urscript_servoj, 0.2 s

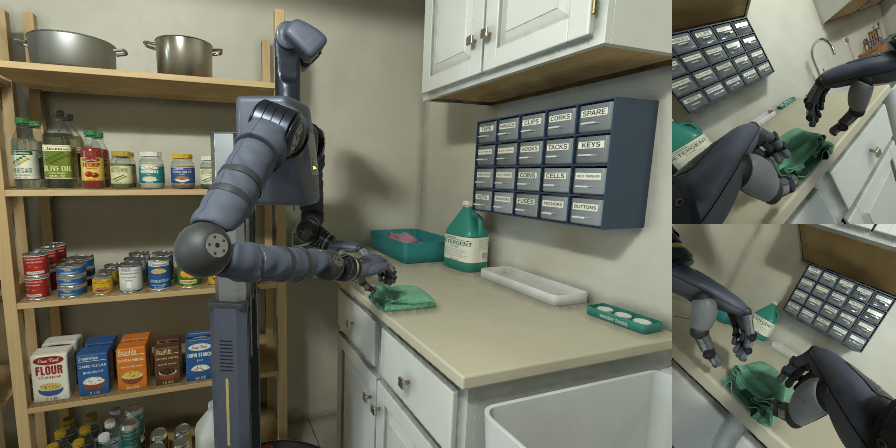R joints -20 47 -39 126 -13 -5 41, 307 -55 985, 33 52 -79, 60 52 60, 25, tips 15 27 124, 21 66 126, 4 67 126, -13 67 122, -28 69 109. L joints -4 39 -82 131 -61 -73 92, 261 40 979, 42 -24 -87, -90 4 -44, 25, tips 15 -27 124, 21 -67 125, 4 -67 125, -12 -67 122, -28 -69 109. Torso joints 877. Base. Camera 288 -1078 1286, -9 99 -13, 100 10 1
servoj([-0.3549, 0.8134, -0.6847, 2.1943, -0.2307, -0.0896, 0.7112]) # right
rq_move(188) # right
set_thumb([0.015, 0.027, 0.124]) # right
set_index([0.021, 0.066, 0.126]) # right
set_middle([0.004, 0.067, 0.126]) # right
set_ring([-0.013, 0.067, 0.122]) # right
set_little([-0.028, 0.069, 0.109]) # right
servoj([-0.0668, 0.6739, -1.4354, 2.2856, -1.0730, -1.2743, 1.6074]) # left
rq_move(190) # left
set_thumb([0.015, -0.027, 0.124]) # left
set_index([0.021, -0.067, 0.125]) # left
set_middle([0.004, -0.067, 0.125]) # left
set_ring([-0.012, -0.067, 0.122]) # left
set_little([-0.028, -0.069, 0.109]) # left
set_torso([0.877])
set_base([0.000, 0.000, 0.0000])

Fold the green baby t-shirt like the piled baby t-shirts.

servoj([-0.3598, 0.8150, -0.6812, 2.1965, -0.2314, -0.0882, 0.7112]) # right
set_thumb([0.015, 0.026, 0.124]) # right
set_index([0.021, 0.067, 0.126]) # right
set_little([-0.028, 0.069, 0.110]) # right
servoj([-0.0646, 0.6852, -1.4339, 2.3019, -1.0500, -1.2649, 1.6021]) # left
set_index([0.021, -0.066, 0.126]) # left
set_little([-0.028, -0.069, 0.110]) # left
set_base([0.000, 0.000, -0.0001])
